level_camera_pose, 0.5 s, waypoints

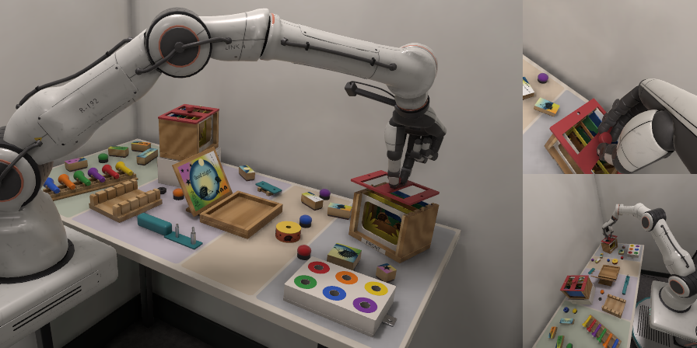R 324 408 991, -1 100 -1, 51 1 86, 12, tips 21 48 176, 35 83 179, 9 81 177, -14 61 80, -31 59 72. Base. Camera 581, 2 39 92, 100 -5 0
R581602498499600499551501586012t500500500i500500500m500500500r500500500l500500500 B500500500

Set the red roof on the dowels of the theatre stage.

R584604499501600500552500585000t502517495i497489496m500494497l501500500
